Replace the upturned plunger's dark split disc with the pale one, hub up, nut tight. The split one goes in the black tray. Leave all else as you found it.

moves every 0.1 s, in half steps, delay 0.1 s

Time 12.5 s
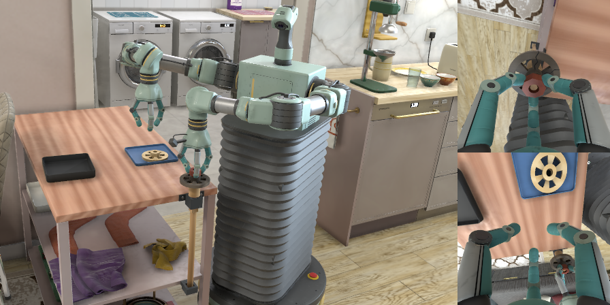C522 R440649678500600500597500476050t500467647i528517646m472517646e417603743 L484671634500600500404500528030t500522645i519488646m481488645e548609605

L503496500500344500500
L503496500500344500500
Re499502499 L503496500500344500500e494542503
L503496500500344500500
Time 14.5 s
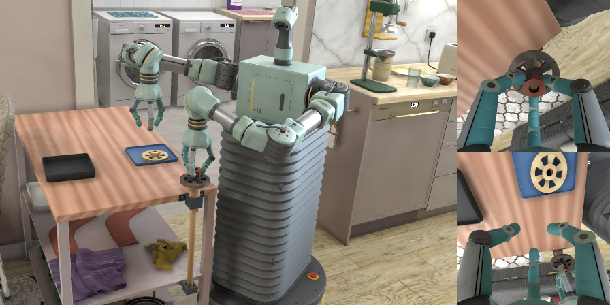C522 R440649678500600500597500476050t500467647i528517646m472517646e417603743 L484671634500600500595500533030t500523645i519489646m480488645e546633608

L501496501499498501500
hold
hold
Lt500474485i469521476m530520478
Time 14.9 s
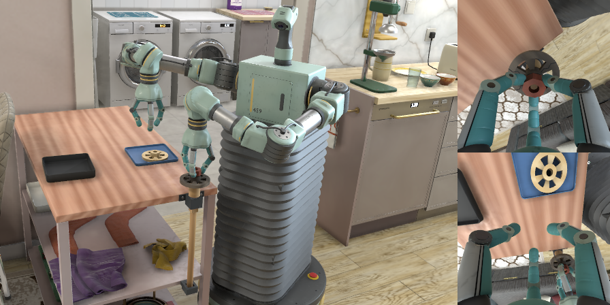C522 R440649678500600500597500476050t500467647i528517646m472517646e417603743 L484671634500600500594500534030t500523645i519489646m480489645e546633608

hold
Lt500486494i483512491m517511491
Lt500499500i499500500m501500500
Lt500501500i501499500m499499500
Lt500502500i502499500m498499500
Lt500503499i503499499m497499499
Li502499500
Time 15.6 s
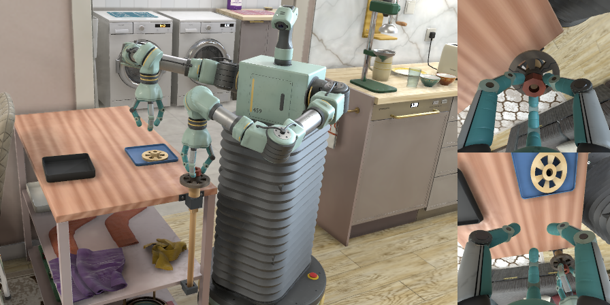C522 R440649678500600500597500476050t500467647i528517646m472517646e417603743 L484671634500600500594500534035t500526646i522487646m478487646e546633609

Lt500502500i502499500m498499500
Lt500502501i502498501m498499501
L503498500500516500500t500502501i503498500m498499501
L503498500500542500500t500502501m498499501
L503496500500576500500i502499500
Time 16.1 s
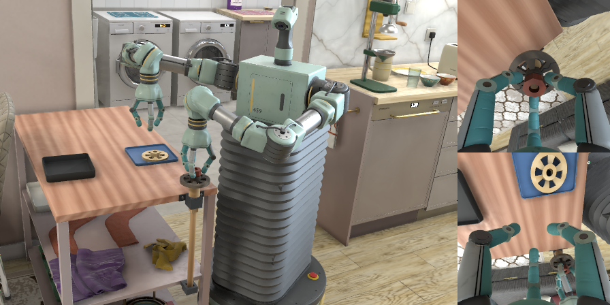C522 R440649678500600500597500476050t500467647i528517646m472517646e417603743 L484671634500600500595500531042t500529646i525485646m475486646e546633608

L503496500500608500500
L503496500500630500500t500501500m499499500
L503496500500642500500
L503498500500646500500
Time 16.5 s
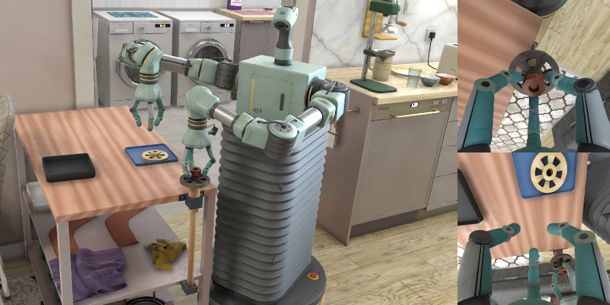C522 R440649678500600500597500476050t500467647i528517646m472517646e417603743 L484671633500600500595500467045t500530646i526485646m474485646e547627607

L503498500500650500500
L503498500500650500500
L503496500500650500500
L504496502500650500500
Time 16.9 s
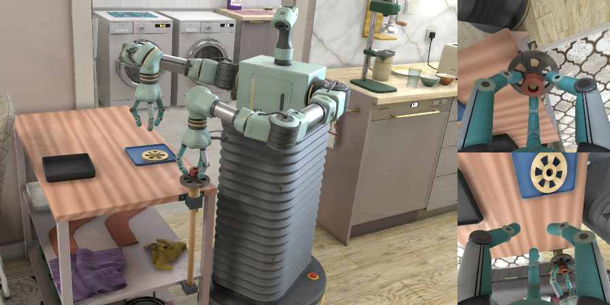C522 R440649678500600500597500476050t500467647i528517646m472517646e417603743 L484671633500600500552500414045t500530646i526485646m474485646e547622606

L503496500500650500500
L504496502500652500500
L503498500500650500500
L503496500500650500500
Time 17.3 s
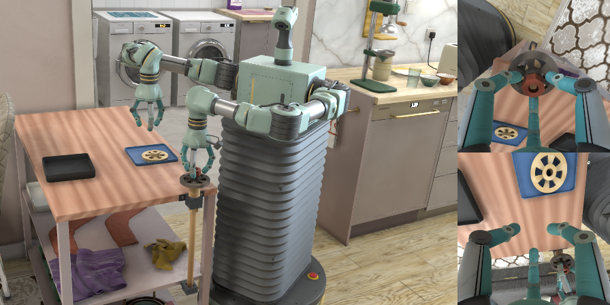C522 R440649678500600500597500476050t500467647i528517646m472517646e417603743 L484671633500600500475500403045t500530646i526485646m474485646e548615605

L503498500500650500500e496470504
L501496501500652500500
L501496501500652500500
L501496501500652500500
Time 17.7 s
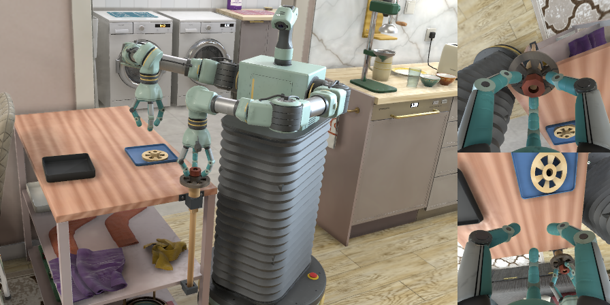C522 R440649678500600500597500476050t500467647i528517646m472517646e417603743 L484671633500600500413500451045t500530646i526485646m474485646e548610605

L503496500500650500500
L504498502500650500500
L503498500500650500500
L503498500500652500500e497480506
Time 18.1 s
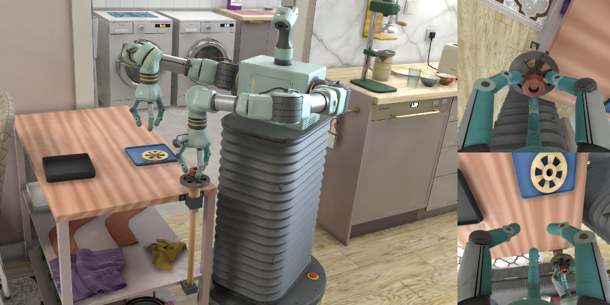C522 R440649678500600500597500476050t500467647i528517646m472517646e417603743 L484671633500600500404500528045t500530646i526485646m474485646e548604606

L503496500500652500500
L503496500500652500500
L503498500500650500500
L503498500500650500500
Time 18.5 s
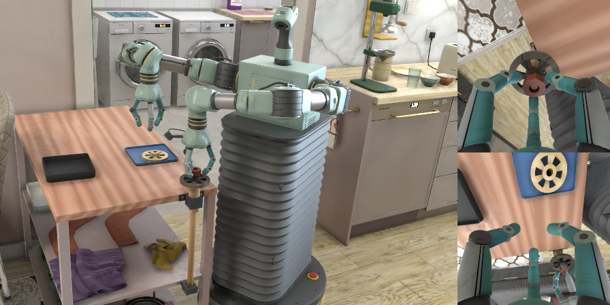C522 R440649678500600500597500476050t500467647i528517646m472517646e417603743 L484671633500600500453500589045t500530646i526485646m474485646e548601606

L504498502500650500500
L503496500500652500500
L504496502500652500500
L503496500500652500500e498490504
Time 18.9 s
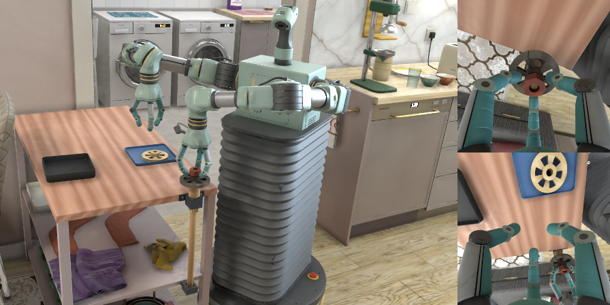C522 R440649678500600500597500476050t500467647i528517646m472517646e417603743 L484671633500600500531500595045t500530646i526485646m474485646e548597607

L501498501500652500500
L503498500500642500500
L503498500500624500500
L503496500500594500500
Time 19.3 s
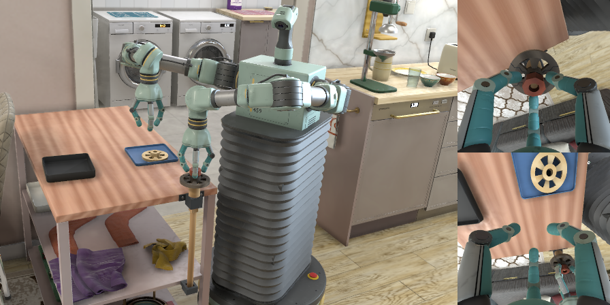C522 R440649678500600500597500476050t500467647i528517646m472517646e417603743 L484671633500600500589500546045t500530646i526485646m474485646e548595608

L503496503500558500500
hold
hold
L503498500
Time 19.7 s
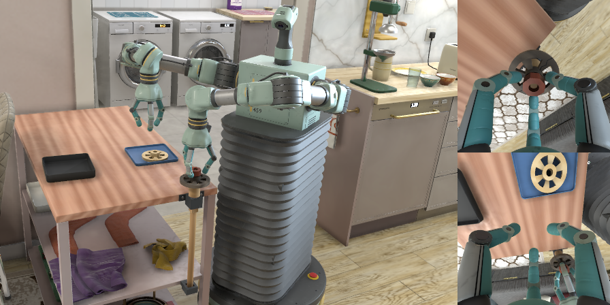C522 R440649678500600500597500476050t500467647i528517646m472517646e417603743 L484670634500600500599500515045t500530646i526485646m474485646e548594609

hold
hold
Lt500495500i496502500m504502500
hold
Li496502500m504502500
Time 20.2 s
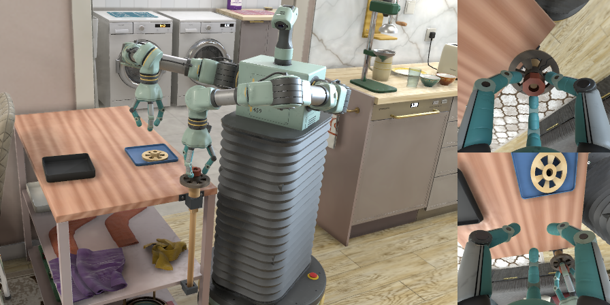C522 R440649678500600500597500476050t500467647i528517646m472517646e417603743 L484670633500600500599500514042t500528646i525485646m475485646e548594609

Lt500495500i496502500m504503500
Li496502500m504502500
Lt500491496i488507495m512507495
Lt500485493i481512490m518511490
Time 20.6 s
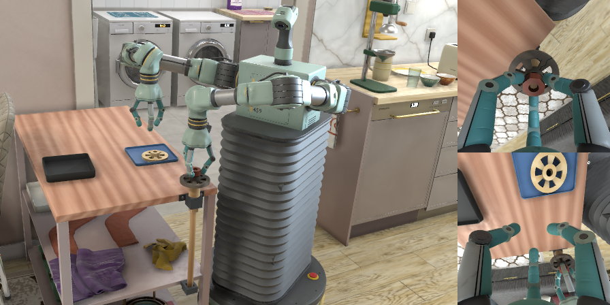C522 R440649678500600500597500476050t500467647i528517646m472517646e417603743 L484670634500600500599500514034t500524647i522487647m479488647e548594609

Lt500484492i480513488m519511489
L503496500500482500500t500483492i478513487m520512488
L503496500500452500500t500481491i476514486m522513487
L503496500500416500500t500480490i475515485m523514486
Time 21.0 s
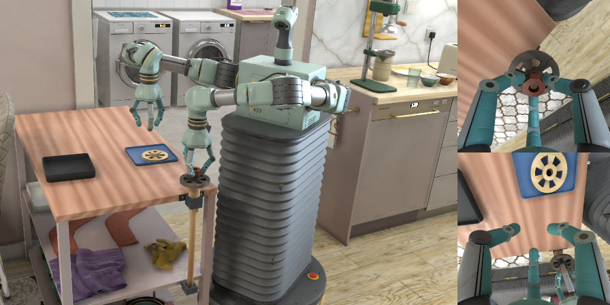C522 R440649678500600500597500476050t500467647i528517646m472517646e417603743 L484671633500600500598500518031t500523646i521488646m481488645e548594609

L503496500500386500500
L503496500499366501500
L501496501499356501500e499520496
L501496501499352501500i474515484m523515485
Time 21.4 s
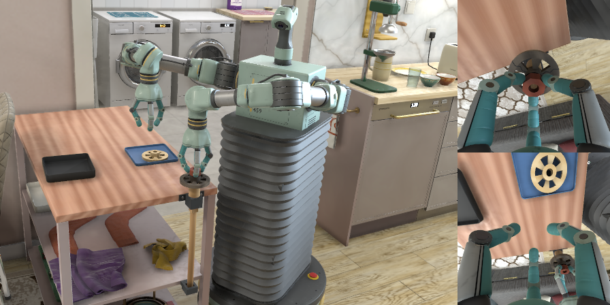C522 R440649678500600500597500476050t500467647i528517646m472517646e417603743 L484671633500600500572500569030t500523646i521488646m481488645e548595608

L503496500500352500500
L503496500500352500500
L503496500500352500500
L503496500499352501500
